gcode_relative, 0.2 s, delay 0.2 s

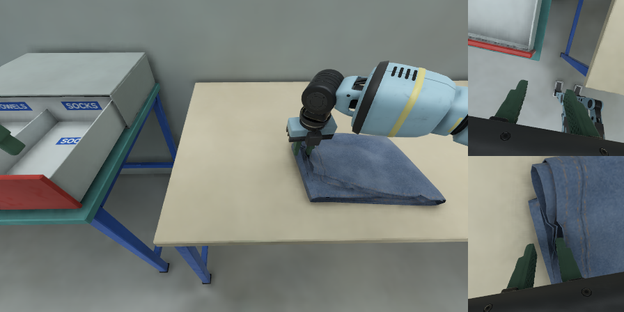R 590 -209 54, 12 -9 -99, 1 -100 10, 28. L 399 365 264, 9 0 -100, 0 -100 0, 50. Base. Head 0 48. Camera 204 0 458, 67 0 -74, 0 -100 0

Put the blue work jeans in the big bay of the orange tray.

T1 G91 G1 X-0.9 Y7.4 Z5.9 A3.5 B0.2 C0.2 S43.6
